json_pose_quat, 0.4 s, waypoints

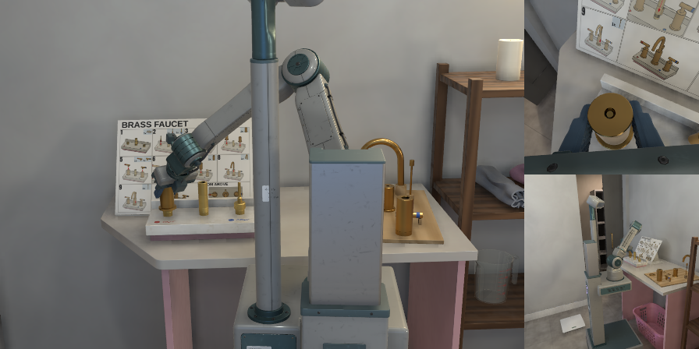R 429 475 119, 57 44 -69, 61 -79 0, 39. Base. Camera -1300 52 706, 95 8 -29, 8 -100 -2
{"arm": {"position": [0.429, 0.475, 0.119], "rotation": [0.125, -0.871, -0.297, -0.371], "gripper": 0.039}, "base": [0.000, 0.000, 0.000]}

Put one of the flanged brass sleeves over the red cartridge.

{"arm": {"position": [0.431, 0.475, 0.118], "gripper": 0.000}, "base": [0.000, 0.000, 0.001]}
